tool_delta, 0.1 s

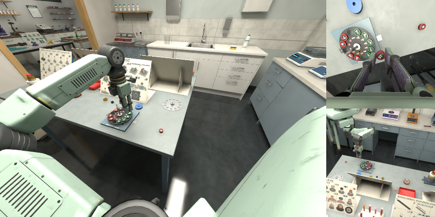R -188 356 427, 0 100 0, 79 0 -62, 22. Base. Head -34 40. Camera 492, 0 64 76, 100 0 0

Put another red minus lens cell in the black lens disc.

R484482502500500539478 B500500500
